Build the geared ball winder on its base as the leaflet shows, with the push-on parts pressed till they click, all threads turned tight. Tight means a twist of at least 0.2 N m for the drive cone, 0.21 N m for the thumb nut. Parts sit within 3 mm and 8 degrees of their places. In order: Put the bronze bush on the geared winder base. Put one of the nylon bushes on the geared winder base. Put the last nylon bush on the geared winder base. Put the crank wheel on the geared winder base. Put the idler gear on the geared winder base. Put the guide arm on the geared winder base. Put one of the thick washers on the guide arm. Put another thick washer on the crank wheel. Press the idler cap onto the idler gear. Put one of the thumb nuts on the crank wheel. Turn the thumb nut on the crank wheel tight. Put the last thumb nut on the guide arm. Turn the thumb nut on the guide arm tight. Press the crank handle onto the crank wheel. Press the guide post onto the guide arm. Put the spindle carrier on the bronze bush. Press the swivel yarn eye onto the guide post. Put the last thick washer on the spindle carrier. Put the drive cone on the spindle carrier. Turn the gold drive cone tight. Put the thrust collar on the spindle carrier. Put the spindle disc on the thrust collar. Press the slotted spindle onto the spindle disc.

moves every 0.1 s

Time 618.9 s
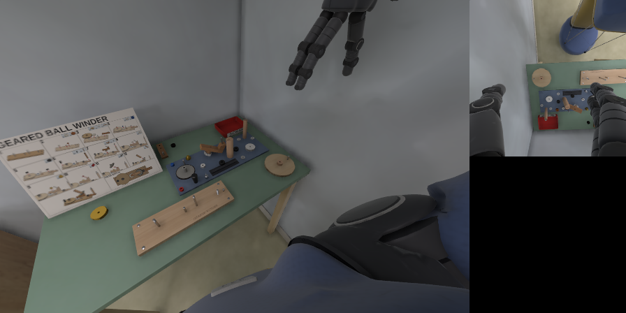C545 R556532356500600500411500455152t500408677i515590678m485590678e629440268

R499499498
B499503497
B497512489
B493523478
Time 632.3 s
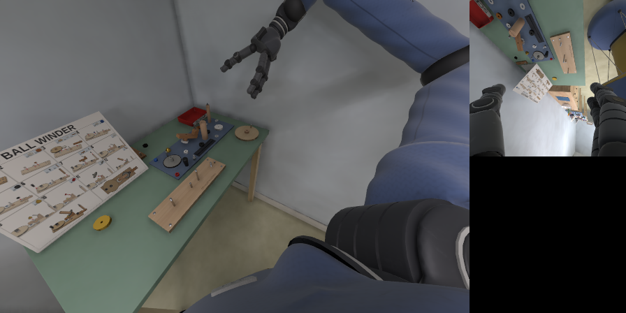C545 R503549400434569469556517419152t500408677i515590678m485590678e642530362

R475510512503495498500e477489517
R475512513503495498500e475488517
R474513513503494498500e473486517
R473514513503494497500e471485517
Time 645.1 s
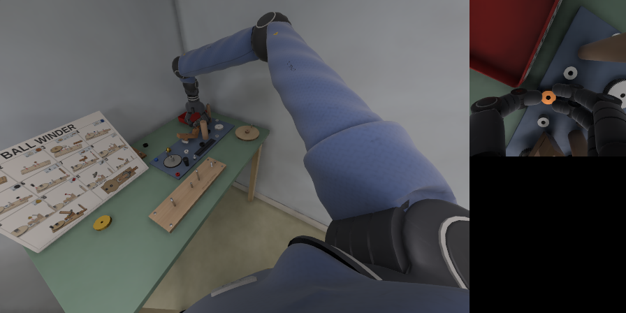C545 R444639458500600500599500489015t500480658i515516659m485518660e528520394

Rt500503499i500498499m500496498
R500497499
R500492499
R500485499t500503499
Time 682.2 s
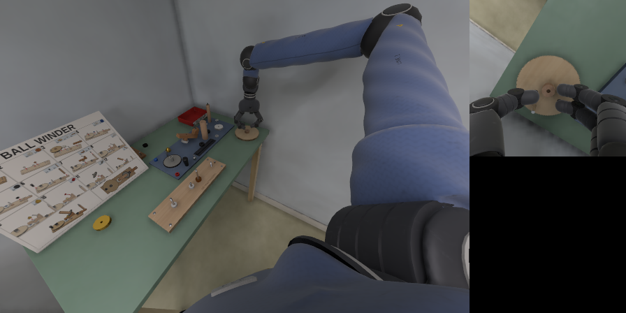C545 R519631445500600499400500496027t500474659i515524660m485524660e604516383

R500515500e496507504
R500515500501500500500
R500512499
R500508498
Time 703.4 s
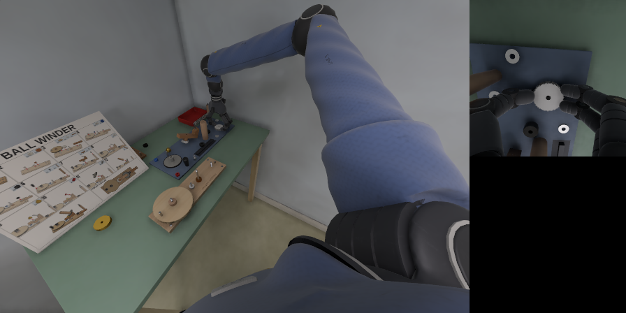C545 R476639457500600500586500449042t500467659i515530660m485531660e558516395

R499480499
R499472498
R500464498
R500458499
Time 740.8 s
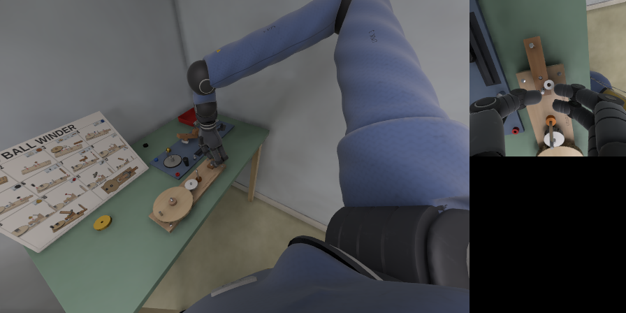C545 R476628376500600500566500425020t500478658i515520660m485520660e575502388

R504504503500531499500e505507502
R503503502500527500500
R502501500500516500500
hold
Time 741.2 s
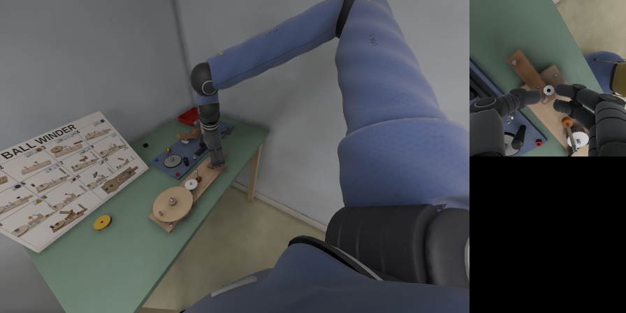C545 R478630377500600500534500406021t500478658i515521660m485521660e577504388

hold
hold
hold
hold
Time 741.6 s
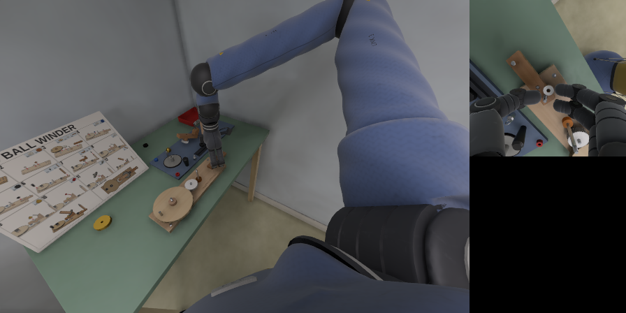C545 R478630377500600500534500406021t500478658i515521660m485521660e577504388

R499506498
R498512498
R498514498
R499510498
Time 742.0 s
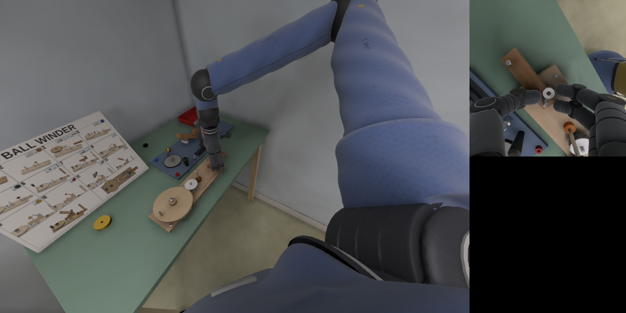C545 R477635376500600500534500406021t500478658i515521660m485521660e575507390

R500505498
hold
hold
R499499499
hold
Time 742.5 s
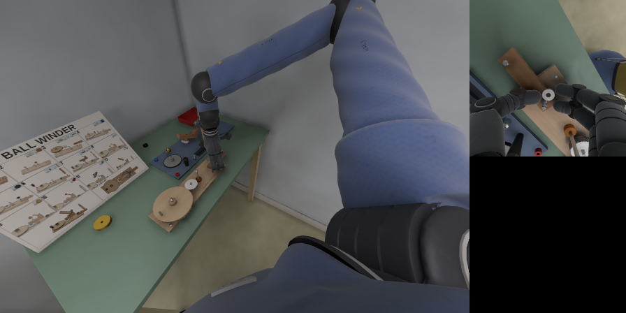C545 R477636377500600500534500406021t500478658i515521660m485521660e575508390

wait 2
Rt500506500i500495500m500495500
hold
Ri500495500m500495500
Rt500503500i500495500m500495500
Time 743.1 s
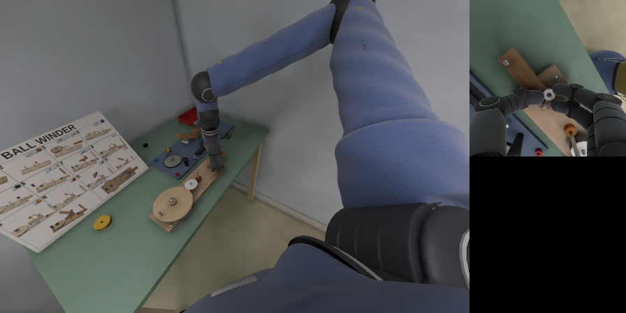C545 R477636377500600500534500406011t500483658i515517660m485516660e575508390

Rt500498500i500499500m500495500
Rm500495500
Rt500499500i500499500m500500499
Rt500503499i500497499m500499499
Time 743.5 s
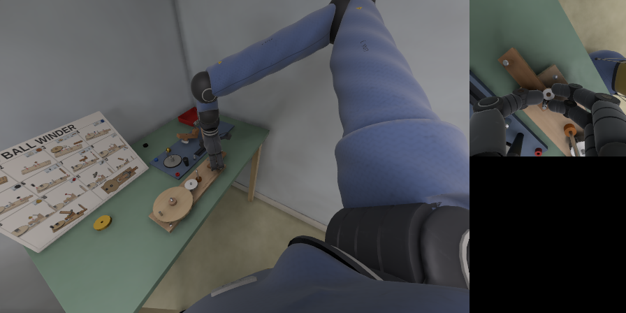C545 R477636377500600500534500406009t500482658i515515660m485512660e575508390

Ri500496498
Ri500497499
R499499499i500498499
Rt500501500
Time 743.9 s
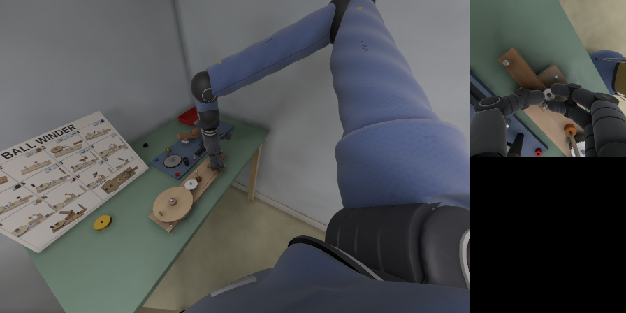C545 R477636377500600500534500406007t500484658i515514660m485512659e575508390

hold
R500499499
hold
R500497499
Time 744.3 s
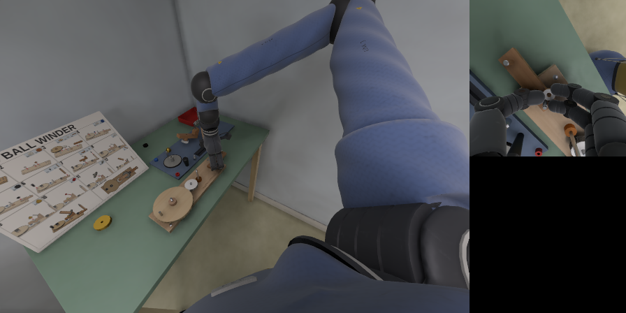C545 R477636377500600500534500406007t500484658i515514660m485512659e575508390

R499493499
R498487498t500502500
R496483496t500502499i500498499m500499500
R493482495e497490497
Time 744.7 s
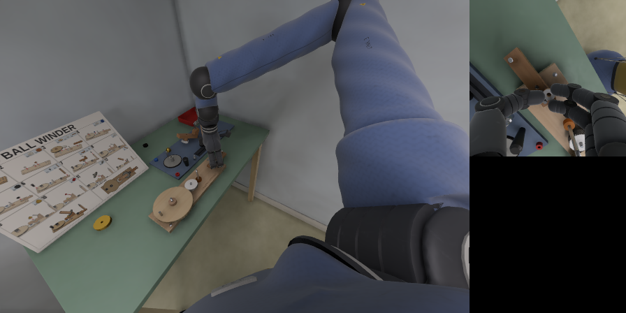C545 R476631376500600500534500406006t500484659i515514660m485512659e576505389

R490484493t500502499e492489497
R489488493
R491492493
R495495495
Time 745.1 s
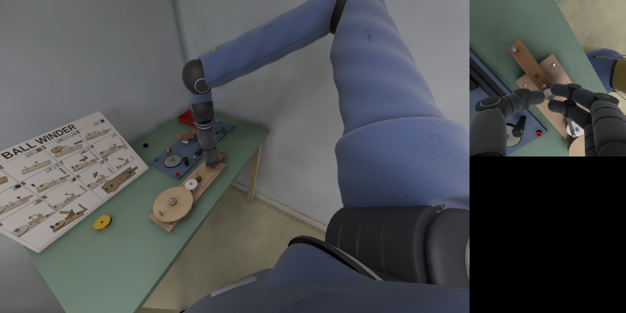C545 R472626374500600500534500406006t500484658i515514660m485511660e572501388

hold
hold
hold
R499499499
hold
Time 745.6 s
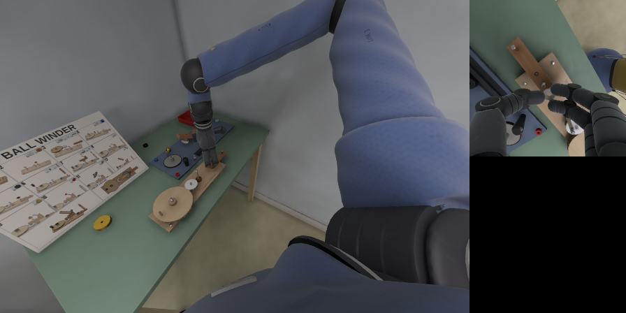C545 R472626374500600500534500406006t500484658i515514660m485511660e571501388

hold
hold
R500502504503500502500
R501506508505500505500
R502509506505500506500
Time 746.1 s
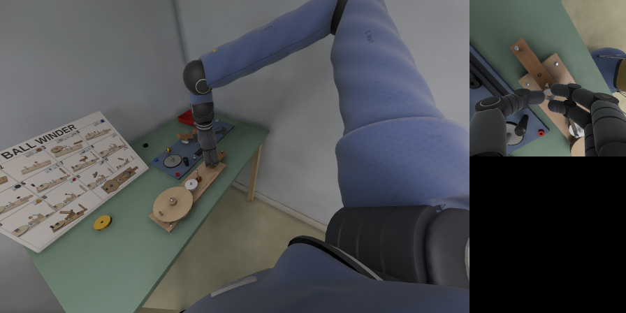C545 R472628376497600503534504406006t500484658i515514660m485511660e574503388

R502509502505500506500
R500506500504500504500
R499504499
R499503498
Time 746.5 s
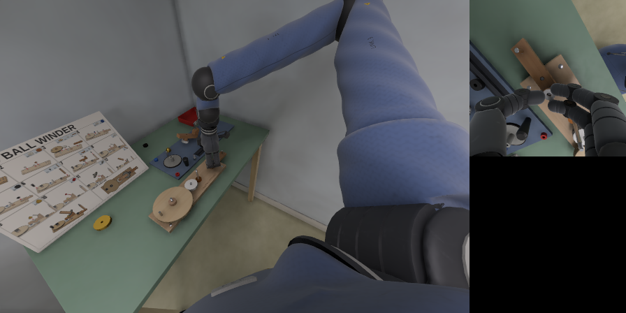C545 R472631377491599508534510406006t500484658i515514660m485511660e577506389

R499503498
hold
R500500499
Ri500498501
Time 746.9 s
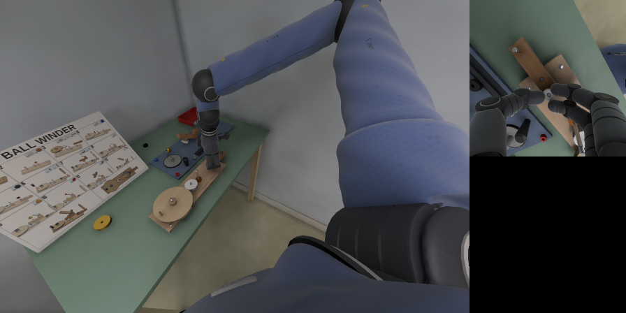C545 R472632377491599508534511406006t500484659i515513660m485511660e577507389

hold
R499499499
R499502499
R499506499
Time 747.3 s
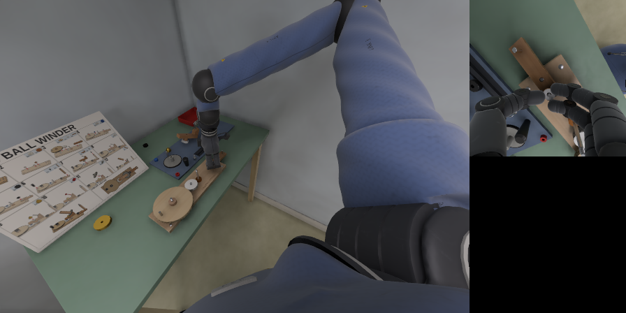C545 R472633377491599508534511406006t500484659i515514661m485511659e577507389

R500507499
R500506499
hold
Rt500503498m500499500
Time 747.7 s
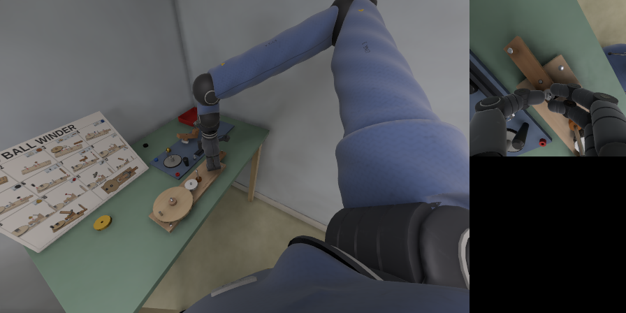C545 R472635377491599508534510406006t500484659i515513660m485511659e577509390

R499501499i500498500
hold
hold
R499500499t500501499i500499500
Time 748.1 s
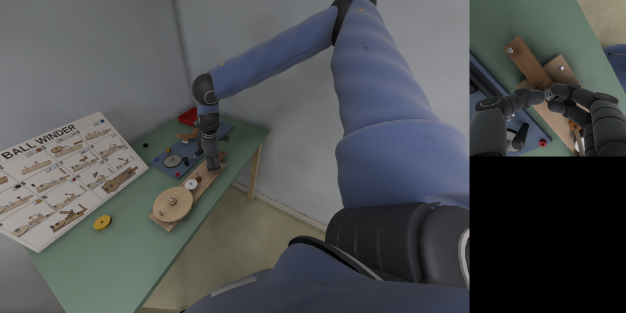C545 R472635377492599508534510406005t500484659i515513660m485511660e576509390

R499499499t500499500i500501500m500501500
Rt500497500i500502500m500503500
Rt500496500i500504500m500505500
R500498498t500495500i500505501m500505500
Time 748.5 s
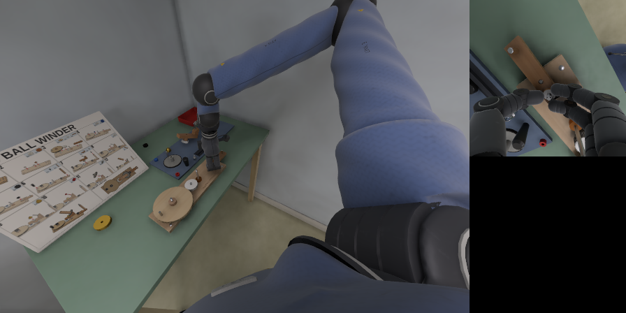C545 R472635377491599508534510406009t500482659i515514659m485513660e577509390

R500498498t500496500i500508501m500510500
Rm500508500e501498499
Ri500503500m500505500
Ri500502500
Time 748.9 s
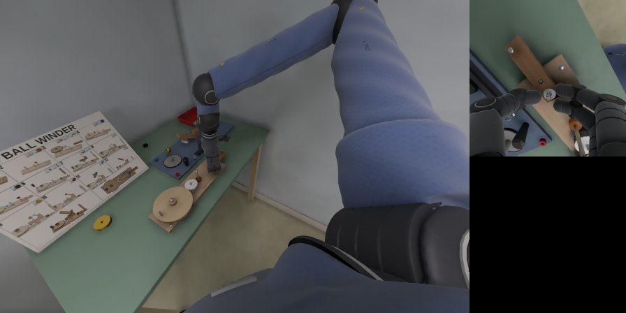C545 R472635377491599508534511406020t500478658i515521660m485521660e576508390

R500498499i500500501
R500492499i500500501
R500485499i500499500
R499477499
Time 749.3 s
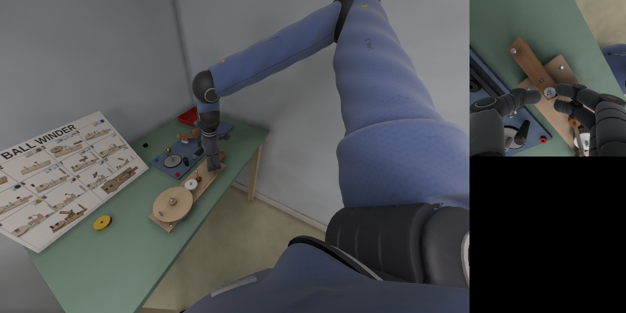C545 R472632377491599508534511406021t500478659i515521661m485521660e577506389

R499471499
R499462499e509481490
R499457502e511477488
R498453513e511478487
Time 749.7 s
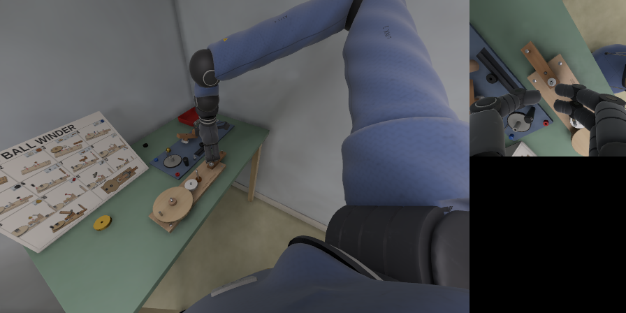C545 R472620377491599508534511406021t500478659i515521660m485521660e581498385

R499456527499500499500e510484489
R499472544498500498500e505493495
R498488556e498502501
R498497563499500498500e492506505
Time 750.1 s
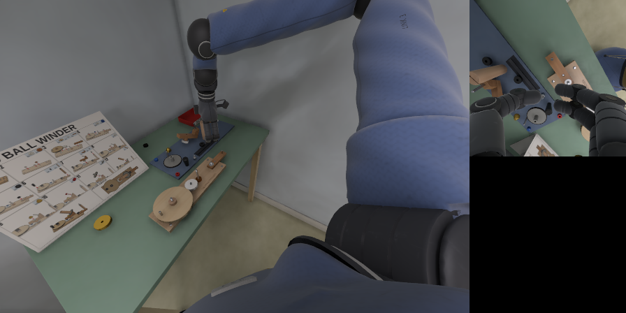C545 R472605394493600506534508406021t500478659i515521660m485521660e583494382

R498499563500500498500e488506506
R499500562500500498500e484506507
R499500561e480505507
R499500562501500498500
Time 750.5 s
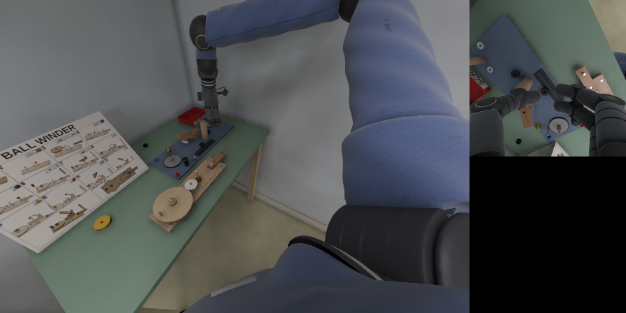C545 R472605421495600503534505406021t500478659i515521660m485521660e577495384

R498500563501500498500
R498500563500500498500
R499500563e463507508
R499500562501500498500
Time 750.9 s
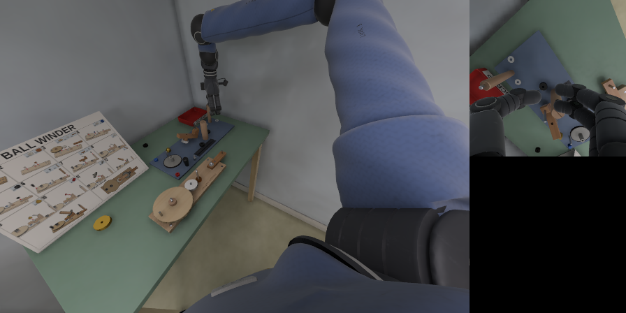C545 R471605445497600501534502406021t500478659i515521660m485521660e564497387

R499501562501500498500
R498507560501500498500
R499517554501500498500
R498531537
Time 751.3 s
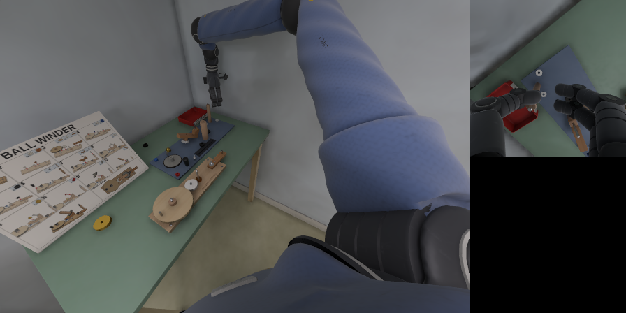C545 R471608473499600499534499406021t500478659i515521660m485521660e543504391

R499543519502500499500
R501545506
R501540500e496523507
R500531498e496520506
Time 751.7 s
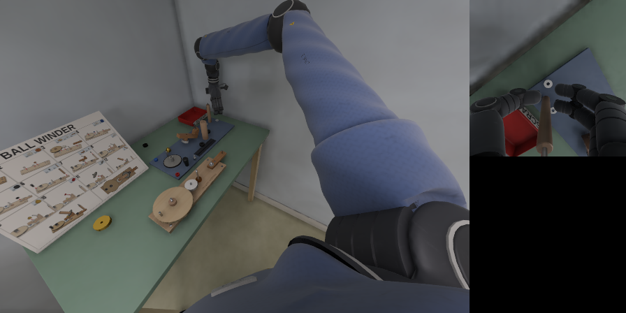C545 R471626479500600499534499406021t500478659i515521660m485521660e539515394

R499523497e496517505
R499517497e495516505
R500510499
hold
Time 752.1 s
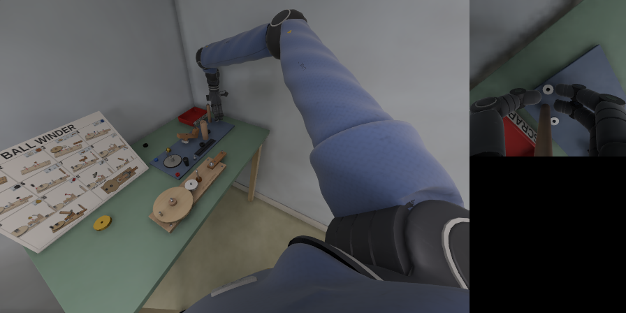C545 R471634479500600500534500406021t500478659i515521660m485521660e539519395

hold
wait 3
R500499498
hold
hold
